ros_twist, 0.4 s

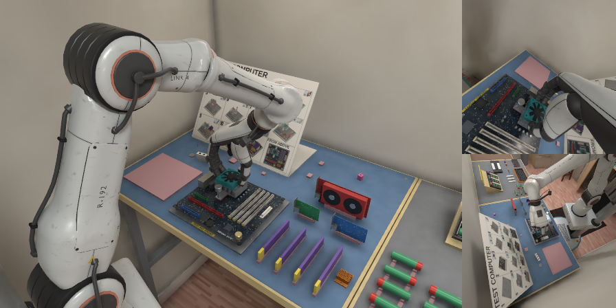R 519 201 77, -1 1 -100, -24 97 1, 55, tips 21 29 176, 33 105 178, 9 106 178, -14 61 79, -31 60 72. Base. Camera 65 -424 667, 49 67 -56, 79 -61 -4

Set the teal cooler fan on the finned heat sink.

twist: {linear: {x: 0.000, y: 0.000, z: 0.000}, angular: {x: 0.00, y: 0.00, z: 0.00}}
gripper: {position: 0.061}
thumb: {thumb_x: -0.001, thumb_y: -0.046, thumb_z: 0.007}
index: {index_x: 0.003, index_y: 0.029, index_z: 0.005}
middle: {middle_x: 0.000, middle_y: 0.024, middle_z: 0.004}
ring: {ring_x: 0.000, ring_y: 0.000, ring_z: 0.000}
little: {little_x: 0.000, little_y: 0.000, little_z: 0.000}
cmd_vel: {linear: {x: 0.000, y: 0.000}, angular: {z: 0.000}}
